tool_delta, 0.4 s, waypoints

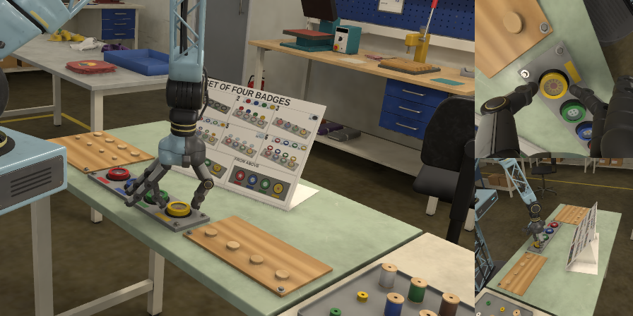R -93 579 1248, 0 100 0, -99 0 -14, 59, tips 0 -42 176, 30 119 162, 0 40 178, -30 120 161. Camera 615, 3 34 94, 100 -9 0

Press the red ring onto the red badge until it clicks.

R500500481500500500501t500500500i500506495m500501500r500505496
